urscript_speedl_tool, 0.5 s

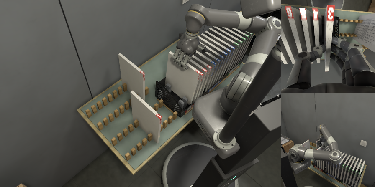R 217 902 840, -7 100 -6, -73 -9 -68, 10, tips 0 -18 176, 30 15 178, 0 16 178, -30 16 178. Base. Camera 1261, -1 82 58, 100 2 0

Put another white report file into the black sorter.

speedl(in_tool([0.000, 0.006, 0.083, 0.02, 0.03, 0.00]), a=5)
rq_move(255)
set_thumb([0.000, 0.000, 0.000])
set_index([0.000, 0.000, 0.000])
set_middle([0.000, 0.000, 0.000])
set_ring([0.000, 0.000, 0.000])
set_base([0.000, 0.000, 0.000])
